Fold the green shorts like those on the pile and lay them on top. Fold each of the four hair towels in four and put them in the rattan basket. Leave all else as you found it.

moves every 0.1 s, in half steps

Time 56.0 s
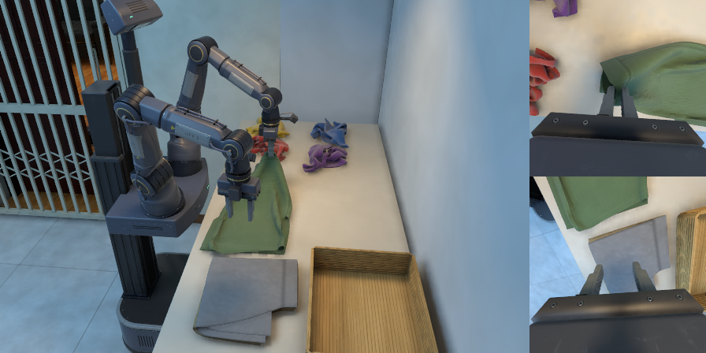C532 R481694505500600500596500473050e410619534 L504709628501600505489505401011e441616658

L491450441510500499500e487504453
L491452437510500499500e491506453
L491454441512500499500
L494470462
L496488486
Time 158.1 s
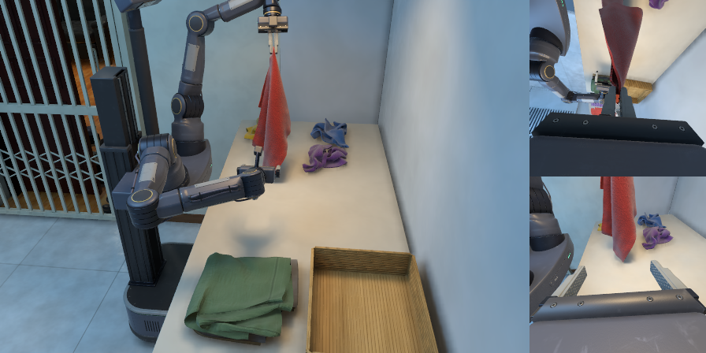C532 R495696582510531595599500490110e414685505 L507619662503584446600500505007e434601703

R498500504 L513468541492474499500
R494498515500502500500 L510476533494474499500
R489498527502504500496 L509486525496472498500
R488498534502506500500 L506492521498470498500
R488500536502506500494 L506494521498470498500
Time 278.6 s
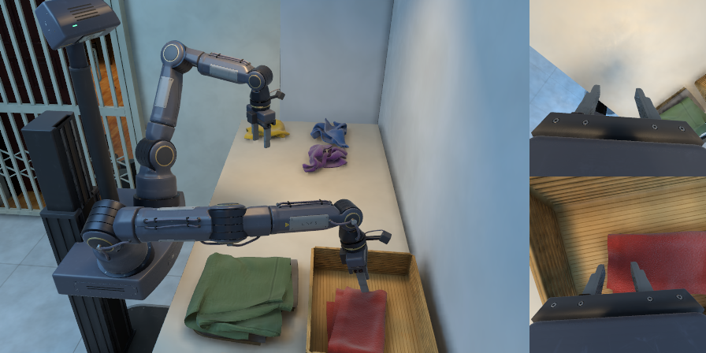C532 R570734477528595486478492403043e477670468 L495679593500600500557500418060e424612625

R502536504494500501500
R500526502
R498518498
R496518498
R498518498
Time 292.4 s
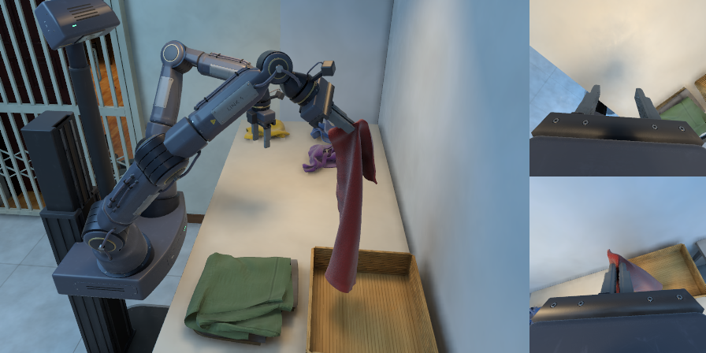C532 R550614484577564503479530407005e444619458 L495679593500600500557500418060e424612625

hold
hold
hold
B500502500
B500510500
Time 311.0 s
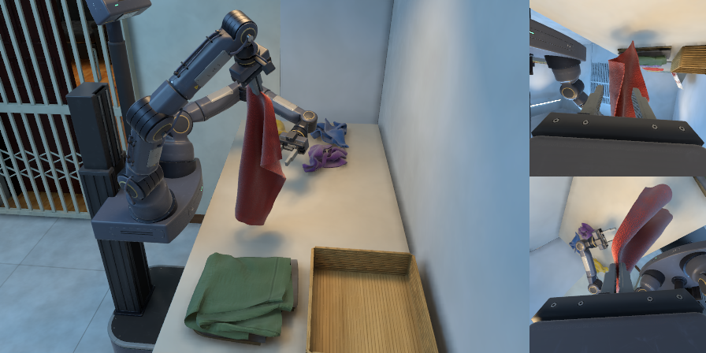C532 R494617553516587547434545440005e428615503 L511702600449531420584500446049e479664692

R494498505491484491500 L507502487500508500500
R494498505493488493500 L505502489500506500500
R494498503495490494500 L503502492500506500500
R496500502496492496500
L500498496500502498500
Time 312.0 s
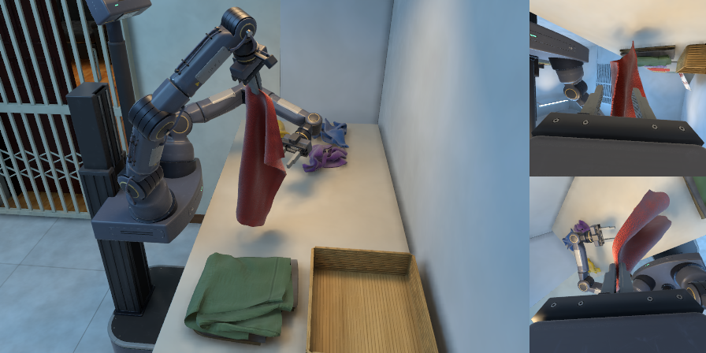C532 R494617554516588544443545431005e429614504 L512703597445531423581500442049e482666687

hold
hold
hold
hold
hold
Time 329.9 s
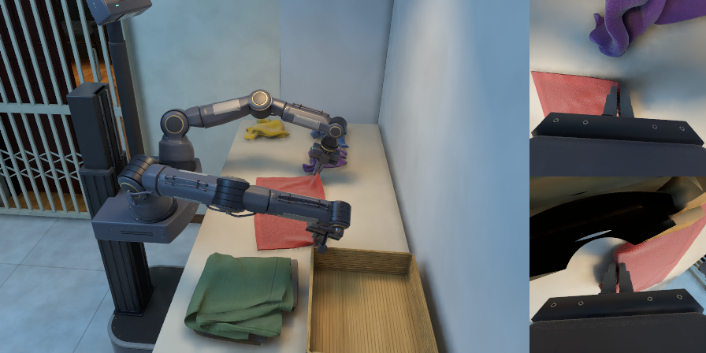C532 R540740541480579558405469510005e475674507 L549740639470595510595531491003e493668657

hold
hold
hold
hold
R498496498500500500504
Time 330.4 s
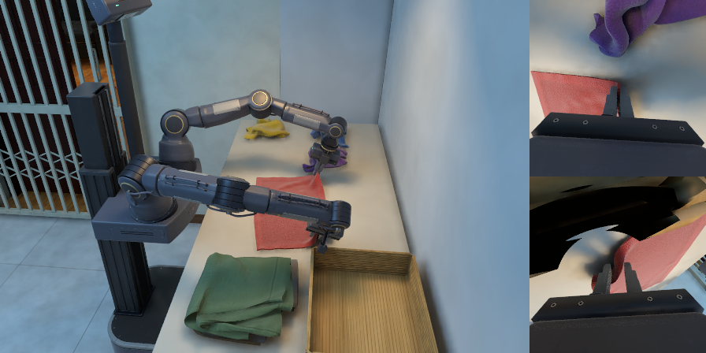C532 R540740542480579558405469510022e475674507 L549740639470595510595530491003e493668657

R504480485
R511462473500500500504
R514450466
R515454468498498498504
R514462480489496493500
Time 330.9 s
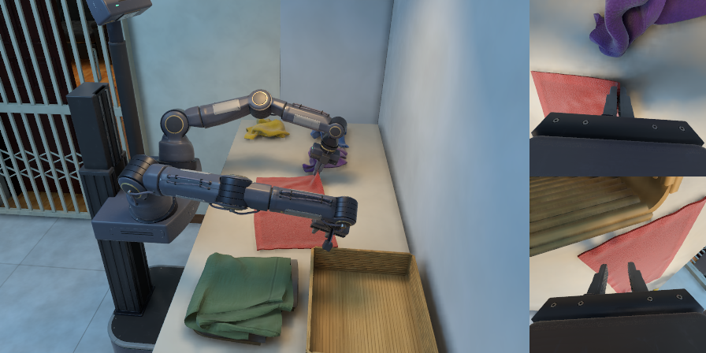C532 R544731535480579558405470510034e478675512 L549739639470595510595530491003e493668657

R513476494481494488504
R514480500474492485500
R514482500472492485504
R514480500474492483500
R516480500474492483504
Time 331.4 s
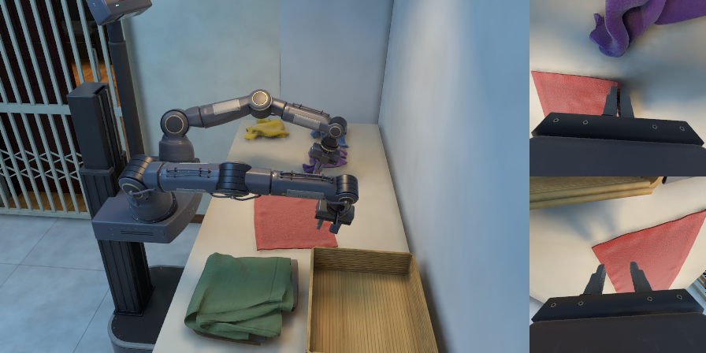C532 R548726534488591539402483508042e477665514 L549740639470595510595530491003e493668657

R516478498474492483500
R516478500474494485504
R516480498474494485500
R516480500474492485500e498476516
R510486501483494490500
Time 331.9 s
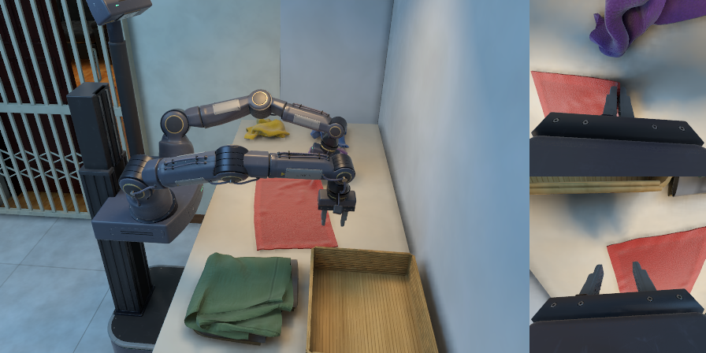C532 R553721534499599517400498504050e475655518 L549739639470595510595530491003e493668657

hold
hold
hold
R503540506492496503496
R507580513485490508492
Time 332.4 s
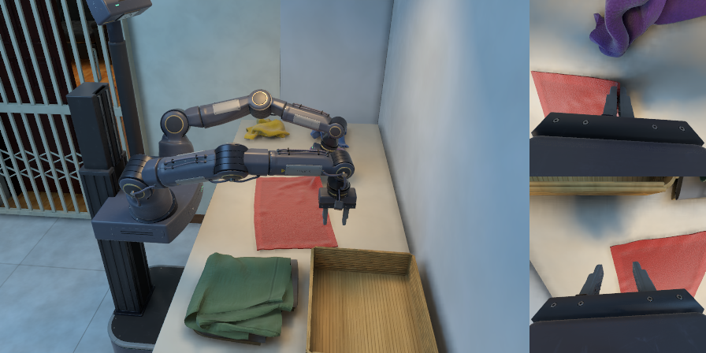C532 R554723534500599512400500502050e476656519 L549739639470595510595530491003e493668657

R512602521481486510500
R512596519481486510500
R505570511
R500542504
R498522496498500498500
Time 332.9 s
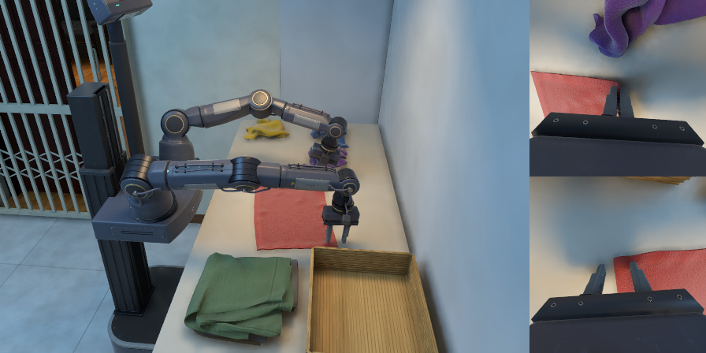C532 R557744538492600500400492494042e484673532 L550740639470595510595530491003e493668657

R496520500
R496512500
hold
R496504500500500500493
hold
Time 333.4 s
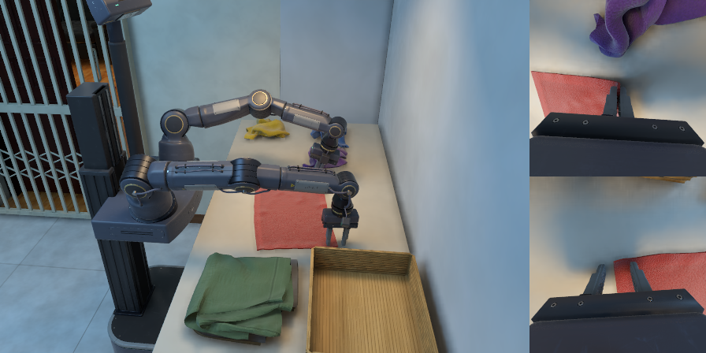C532 R557746537493600499400493494042e484674532 L549739639470595510595530491003e493668657

hold
hold
R494504501500500502493
R490504501
R488504501500500504492
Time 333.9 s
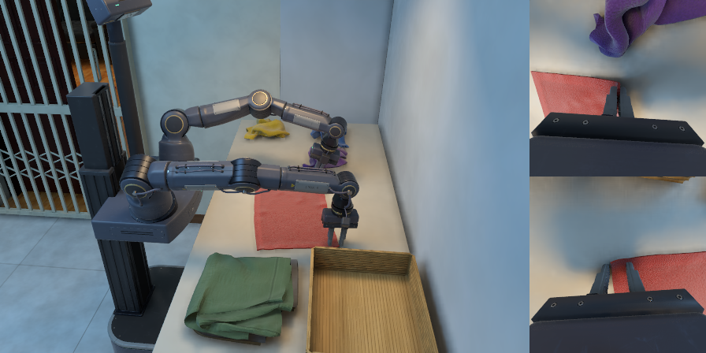C532 R556746537492600499401492494022e484674533 L549740639470595510595530491003e493668657

R486504500
R488504499501500506492
R486504500501500508500
R488504499499500508495
R486504500499500508500
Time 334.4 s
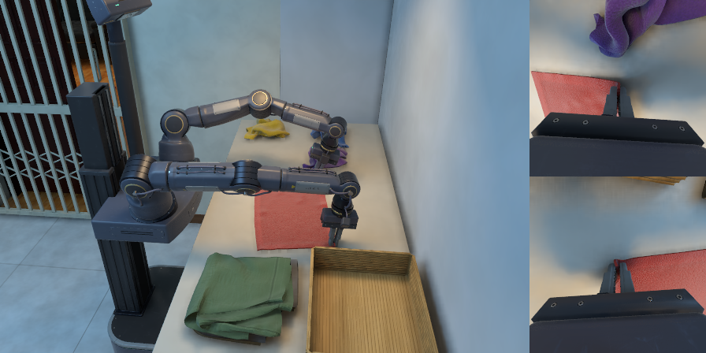C532 R554746537486599499401486494007e484678535 L549739639470595510595530491003e493668657

R486506502499500508495
R486506502
R488506501500500504500e502524516
hold
R490504501
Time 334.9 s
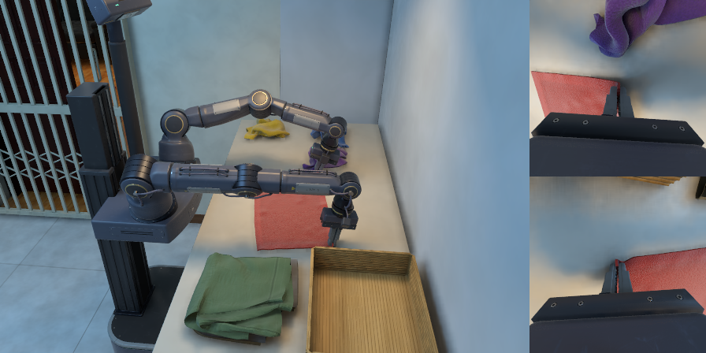C532 R553746537483598499402483494003e485684540 L549739639470595510595530491003e493668657

hold
R490506501500500502500
hold
hold
hold
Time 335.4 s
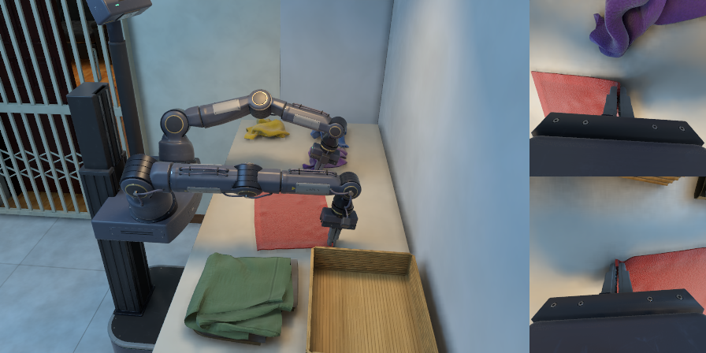C532 R553746537482598499402482494003e485683540 L549740639470595510595530491003e493668657

R490488499500500500500 L494482499
R486470500500500498500 L492464499500498496500
R484454498501500494500 L488452499499498494500
R478446498501500494500 L480448500499498492500
R472442499501500492500e474420449 L474446501497496490500e476448541
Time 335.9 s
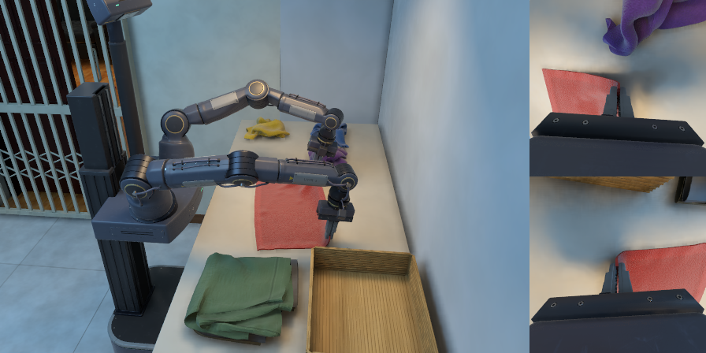C532 R550737537485599499401485494003e482666530 L547730639475596509596526492003e490660662

R462444500501500492500e466420445 L466448502497496488500e469444550
R456448499501502490500 L458452501497496488500e463444550
R449454498499502490500 L452458499497496488500
R441458498499500488500 L446464500496496486500
R435466497501500488500 L439472499496498486500
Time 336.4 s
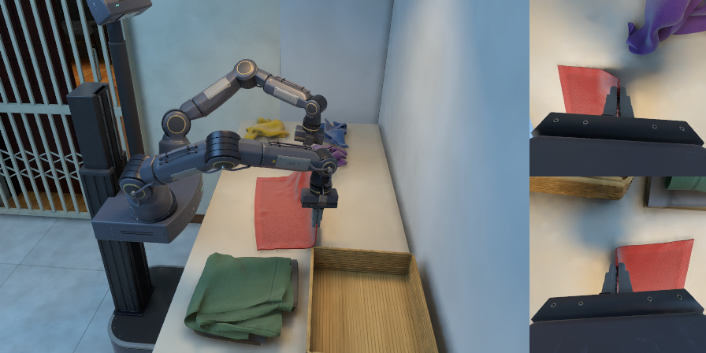C532 R538725537495600498400495495003e470644517 L535719639486599506599514494003e480644675

R433472497501500488500 L436478499498496484500
R431482496501502488500 L434488499498496484500
R431490498501500488500 L432496501496496484500
R429498496501500488500e443454474 L430504502496498484500e443460532
R431504498499500488500e447462480 L432510500496498486500
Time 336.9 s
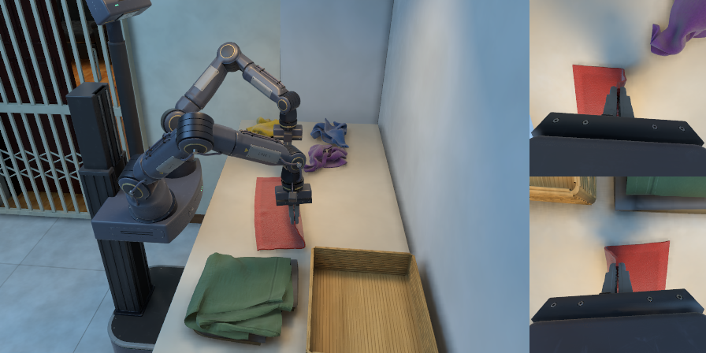C532 R520722536507600498400507496003e454628509 L518718640500600503600500497003e464629684

R431514498499502488500 L434520499496498486500
R437520497501500490500 L437528499497496488500
R441528496501500492500 L440536501497496490500
R445536496 L444540500497498492500
R449542498 L450546502498498496500
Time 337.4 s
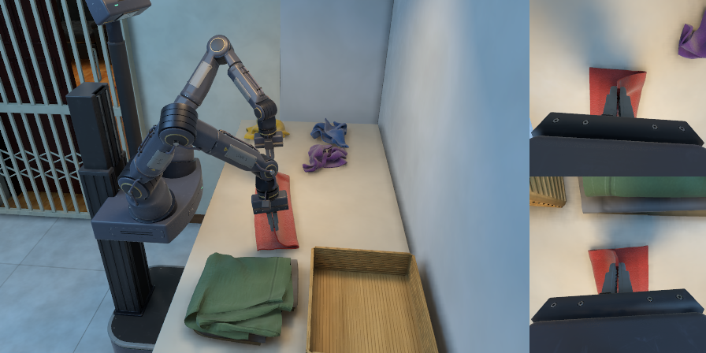C532 R505729535514599498401514496003e444621507 L503727640509600500600491499003e455623686

R457546497500502502500 L458550501498496500500
R466552498503502506500 L464556500498496504500e523522506
R472556499503500510500 L470558499499498508500e533532506
R482558500502500514500 L480560500499498512500e543540503
R488554499502502516500 L488556499501496512500e544540501
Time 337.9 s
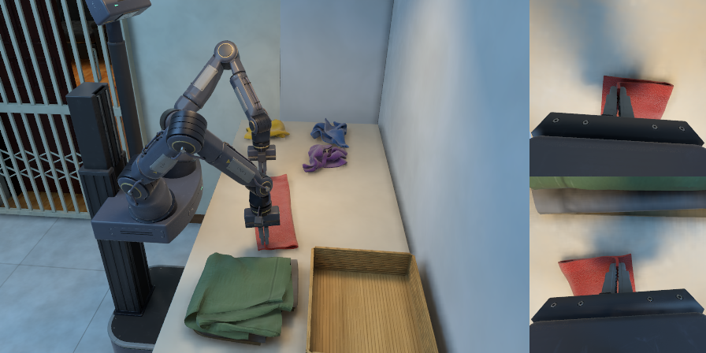C532 R498743535506600500400506497003e449626506 L495742640502600500600498502003e461629687

R494534499 L494534501
R496512498500500504500
hold
L498502500500500502500
hold
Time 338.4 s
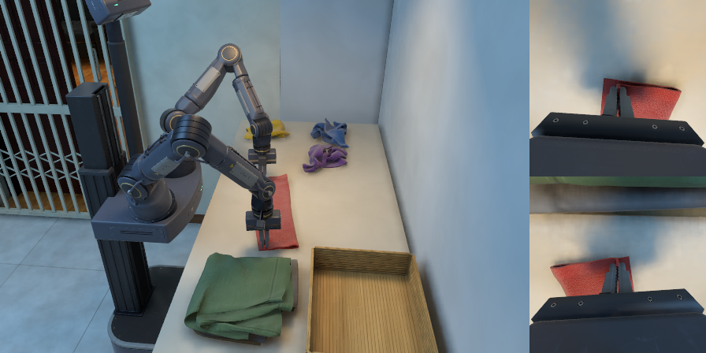C532 R498745535503600500400503497003e452629505 L495744640500600500600500503003e464632687

hold
hold
R496508500500500502510 L498502500500500500510
hold
hold
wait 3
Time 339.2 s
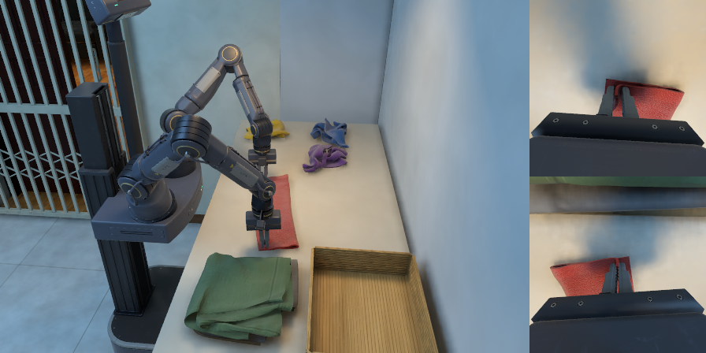C532 R498745535503600500400503497003e452629505 L495745640500600500600500503013e464632687

hold
hold
R498508498500500500500
hold
R498508498500500500508 L498500500500500500507
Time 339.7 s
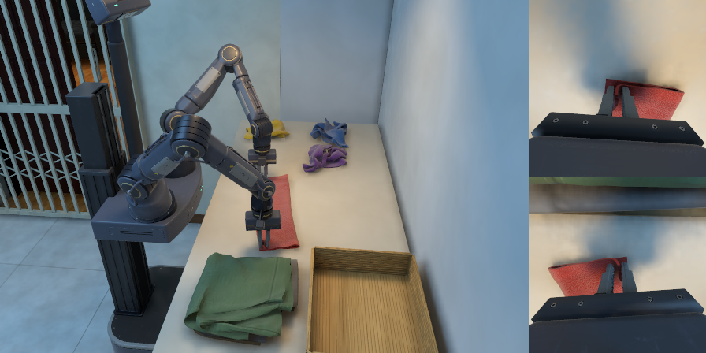C532 R497745535503600500400503497012e452629505 L495745640500600500600500503013e464632687

R496508498 L496500500
R492508499500500500511 L492500501500500500517
R488508499 L488500501
R486508500500500500510 L486500500500500500526
R484508500 L486500500
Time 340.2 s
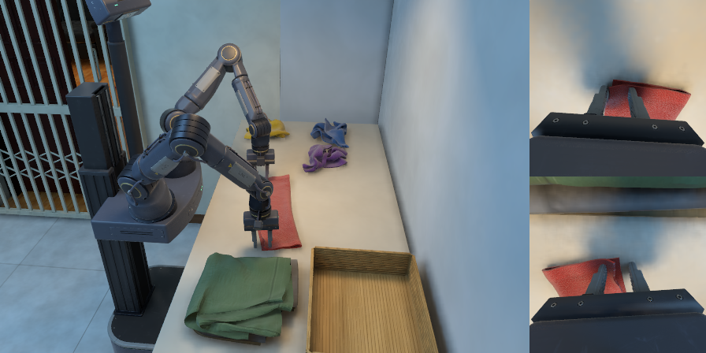C532 R496745535504600500400504497040e451628505 L493745640500600500600500503040e463631687

R486508500498500502510 L486500500500500500510
R482506498 L486500500
R484508500 L488500501
R482508498 L486500502
R480508498500500504500e499506492 L484500500
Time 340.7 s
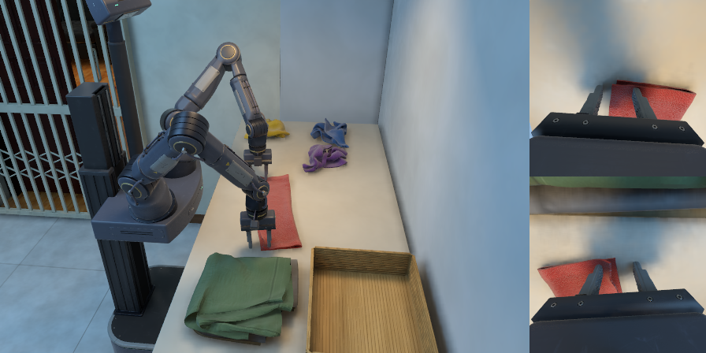C532 R493745535504600500400504497051e450626506 L490745640501600500600499503050e462630687

Re501508490
R490504499 L494496499
R492492499 L496484500
R492474499 L498468500
R494450501 L498446500
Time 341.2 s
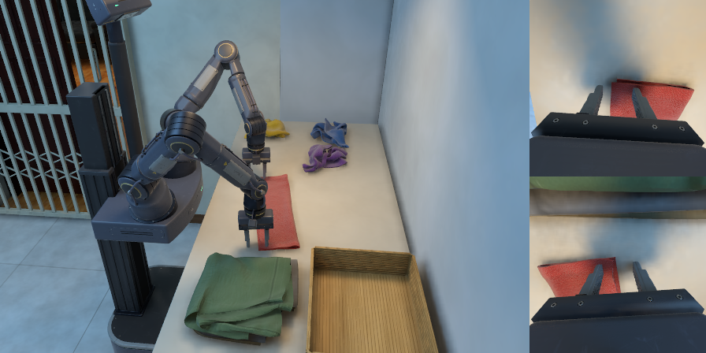C532 R492743534503600500400503497050e448625505 L489742640500600500600500503050e460628687

R496436504500496500500 L498434500
R500438518500484500500 L500438504498502500500e457474511
R504450534498472500500 L505448508494506501500
R509456541498466500500 L505452511494508501500
R509456543500464500503 L505454510494508501500
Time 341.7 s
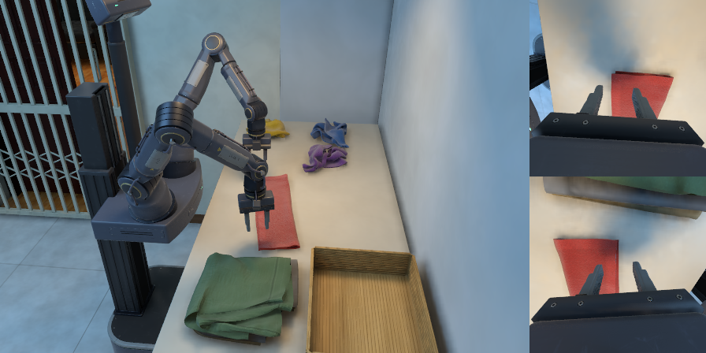C532 R492729540503600500402503481050e441620507 L490727641500600497600500499050e448621689

R507456542500462500500 L503452510494506501500
R505458542498464500500e504498504 L503456510494506501500
R507460544498464500500e507500505 L505456510494508501500
R507462542500464500500 L505458510494508501500
R507466542500464500500 L505462510494506501500
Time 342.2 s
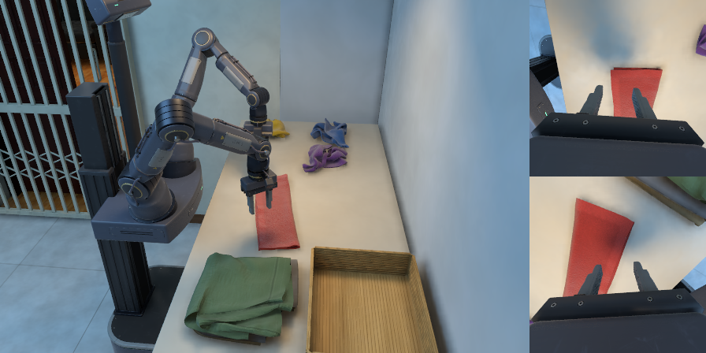C532 R495719551503600500414502450053e442619508 L492715643499600492600500493050e439616689

R507466542500464500500 L503464510494506501500
R507468542500464500500 L505464510494506501500
R507472542500466500503 L503466510494506501500
R507474542498466500500 L503470510494508501500
R507476542498464500500 L503472510494508501500e491502509
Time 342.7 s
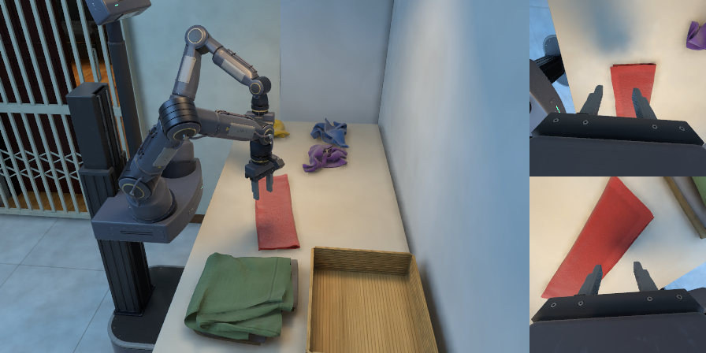C532 R497711562502600500434501425053e445619512 L493707646498599487599500487050e433614689

R509478541500464500500 L505474510494506501500e493504509
R507480542500464500504 L505476510494506501500
R507482542500464500500 L505480510494508501500
R507484542500464498500e528516513 L503480510494508501500
R507488542498464498500 L503482510494506501500
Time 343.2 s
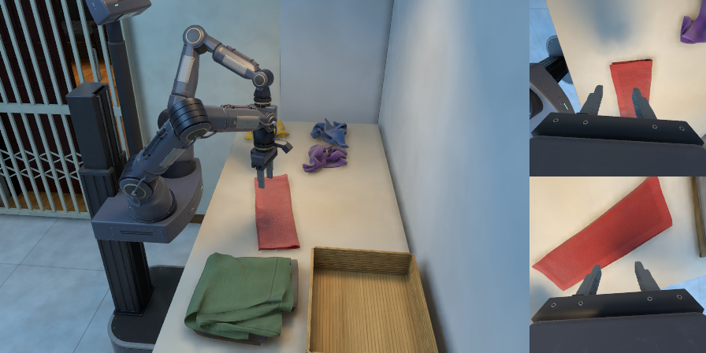C532 R499706573502600500462501408057e451622515 L495701649496598481598500480050e431614691

R506488540498464500500 L503484508494506501500
R506490540500464500503 L503486510494506501500
R508492539500466500500 L503488510494506501500
R507492542500466500500 L503486510494508501500
R506492538500468500500 L503488508496508500500
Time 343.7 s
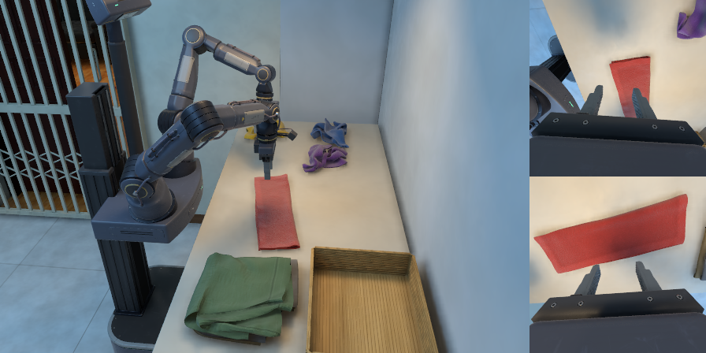C532 R501703584502600500493500400060e458625521 L496697651494597476597500474050e430615692

R503494524500480500500 L500492504498504500500
hold
hold
hold
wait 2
R500498496
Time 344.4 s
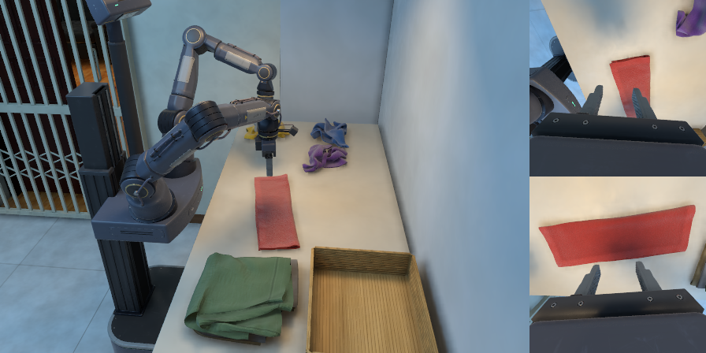C532 R502703587502600500502500400060e459626523 L496697652493597475596500473050e430615692

hold
hold
hold
R500536500500498498503
R504572502500498498506e530532503
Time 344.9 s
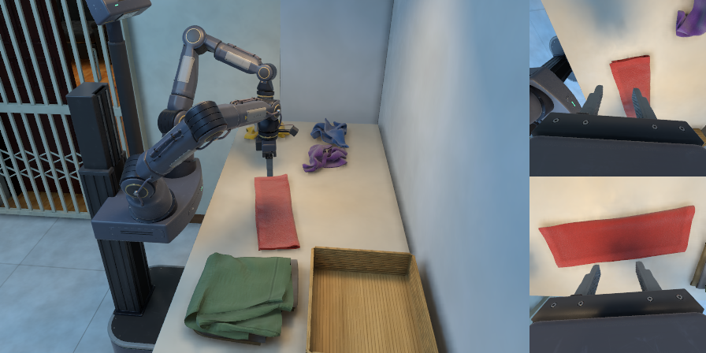C532 R503705587503600500502500400060e460627523 L496696652493597475596500473050e430615692

R506594501500498500500
R508588501500498500509
R506588499500498500500
R506588501500498500503
R506590501e533548510
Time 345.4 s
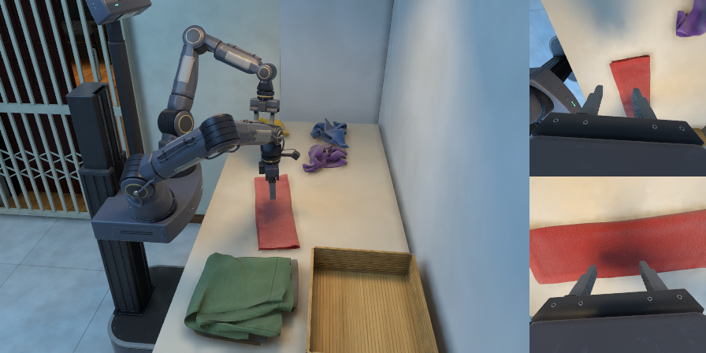C532 R505729587502600500504500400072e469637525 L496697652493597475596500473050e430615692

R506584501502498500500e531548509
R504564498e523538506
R502544498500498498500e515524506
R498532498e511518505
R498528500
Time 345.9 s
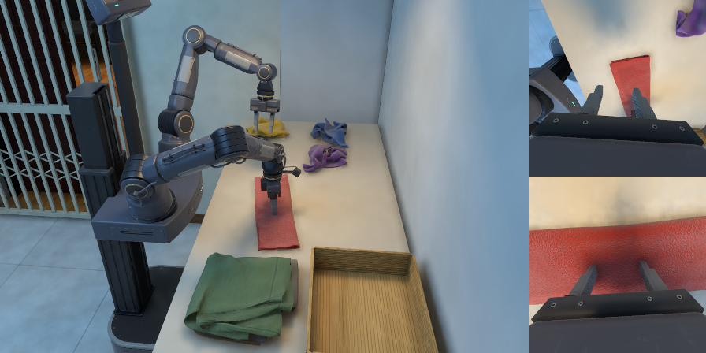C532 R506745587503600500505500400072e474646527 L496697652493597475596500473050e430615692

R498518500
R498516500500500500492
hold
hold
hold
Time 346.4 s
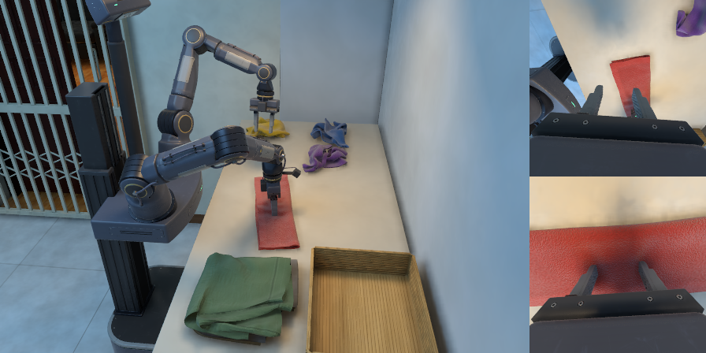C532 R506745588503600500505500400065e475646528 L496697652493597475596500473050e431615692

hold
hold
R498514496500500502492
hold
R496514496500500500492
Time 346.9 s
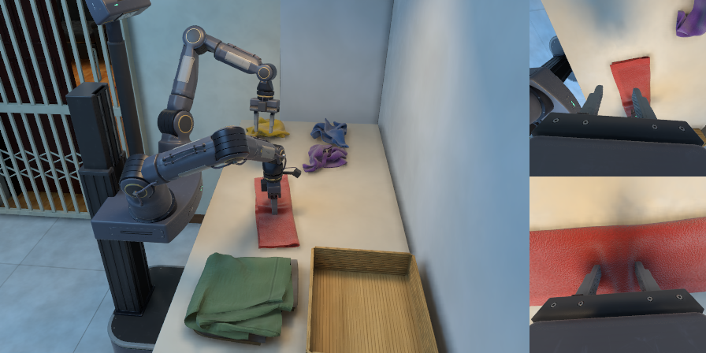C532 R506745588502600500505500400052e475646527 L496697652493597475596500473050e431615692

hold
R496514496500500500491
hold
R496514496500500502492
hold
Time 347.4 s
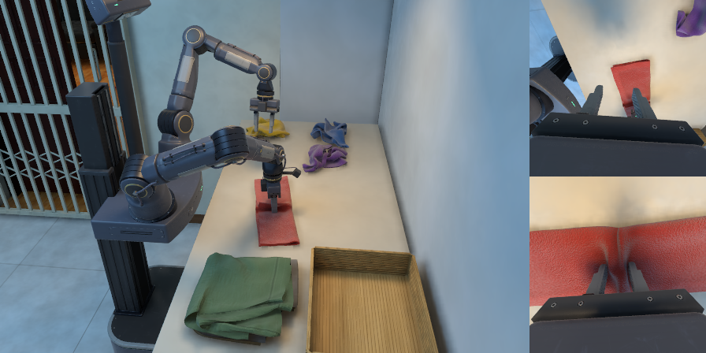C532 R506745588503600500505500400036e475646527 L496697652493597475596500473050e431615692

R496514496500500500492
hold
R496514496498500500492
hold
R496514496500500502490
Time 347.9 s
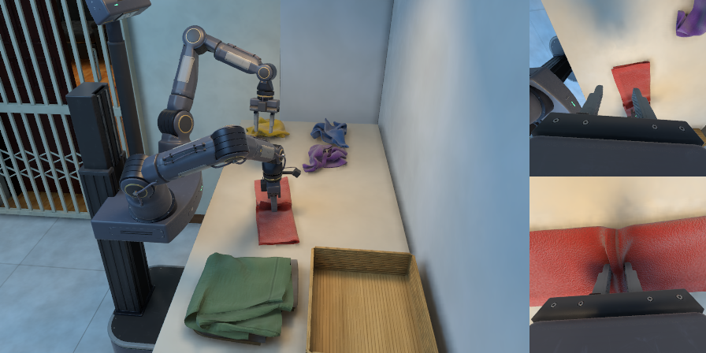C532 R506745588503600500505500400017e475646528 L496697652493597475596500473050e431615692

R496514496500500502490
R496514496500502502492
hold
R496514496500500500493
R496514496500500500493
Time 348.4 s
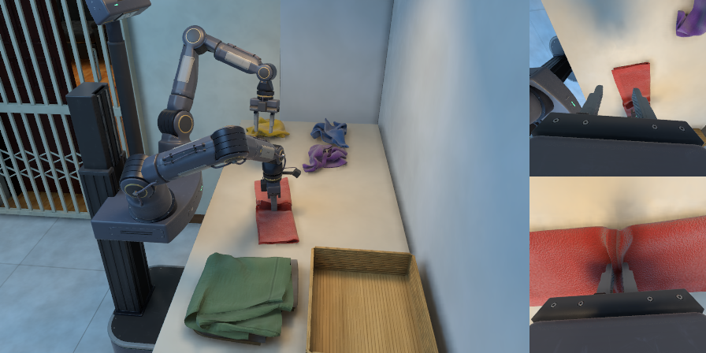C532 R506745588503600500505500400013e475646527 L496697652493597475596500473050e431615692

R496514496500500502493
hold
hold
R496492496
R496468496
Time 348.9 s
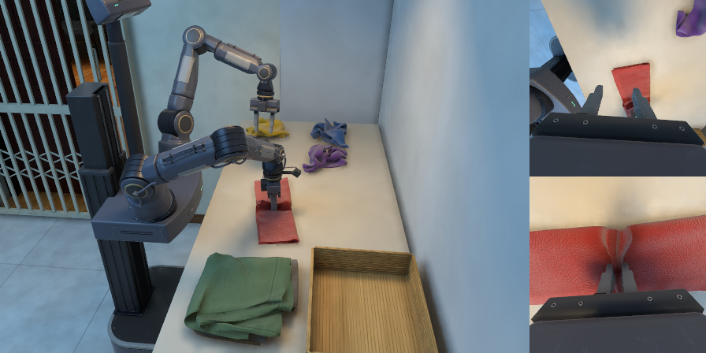C532 R506744588502600500505500400013e474646527 L496697652493597475596500473050e431615692

R496448498
R496438500
R496438498e483474492
R496438498e483476492
R496440498e483476492
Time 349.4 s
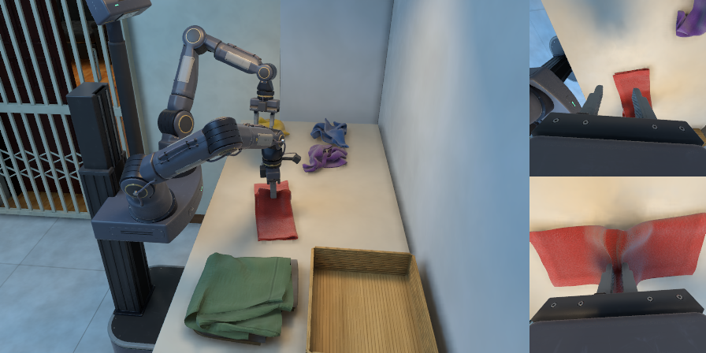C532 R505729588502600501505500400013e470638525 L496696652493597475596500473050e430615692

R498444500e483478496
R498464498e490486499
Re498496500
hold
hold
hold
